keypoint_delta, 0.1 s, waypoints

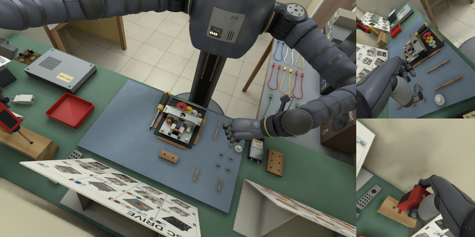R -429 459 279, 0 100 0, -38 0 -92, 37, tips 15 20 124, 24 72 125, 7 72 125, -10 43 56, -22 42 51. L 269 598 317, 0 100 0, 94 0 -34, 10, tips 18 -29 107, 18 -65 108, 6 -44 74, -10 -40 66, -21 -39 60. Camera 708, 9 84 54, 99 -10 0

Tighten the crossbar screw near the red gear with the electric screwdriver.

R530480510494500487506500514t501515497i499493499m500492498r500500500l500500500 L500500501505499498497500501t500501500i500500500m500500499r500499498l499500499
